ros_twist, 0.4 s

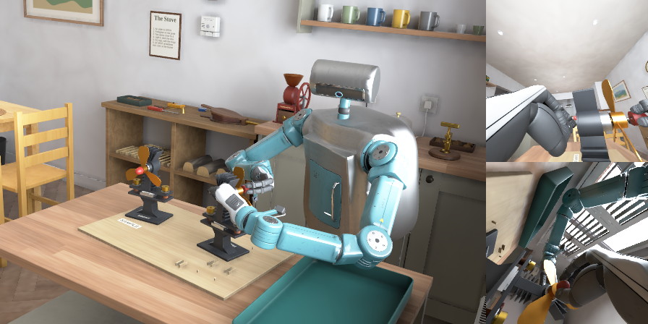R 485 85 184, 91 41 -1, -39 88 26, 13, tips 15 32 124, 22 60 125, 4 60 125. L 595 136 187, 0 -93 -37, -58 31 -76, 0, tips 21 -43 80, 18 -44 123, 6 -43 74. Base. Camera 1107 1401 707, -40 -87 -29, -92 40 7

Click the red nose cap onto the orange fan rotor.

right_twist: {linear: {x: 0.018, y: 0.007, z: 0.000}, angular: {x: 0.00, y: 0.00, z: 0.00}}
right_gripper: {position: 0.000}
right_thumb: {thumb_x: 0.005, thumb_y: 0.000, thumb_z: -0.002}
right_index: {index_x: 0.000, index_y: 0.000, index_z: 0.000}
right_middle: {middle_x: 0.000, middle_y: 0.000, middle_z: 0.000}
left_twist: {linear: {x: -0.003, y: 0.001, z: 0.000}, angular: {x: 0.00, y: 0.00, z: 0.00}}
left_gripper: {position: 0.000}
left_thumb: {thumb_x: 0.000, thumb_y: 0.000, thumb_z: 0.000}
left_index: {index_x: 0.000, index_y: 0.000, index_z: 0.000}
left_middle: {middle_x: 0.000, middle_y: 0.000, middle_z: 0.000}
cmd_vel: {linear: {x: 0.000, y: 0.000}, angular: {z: 0.000}}
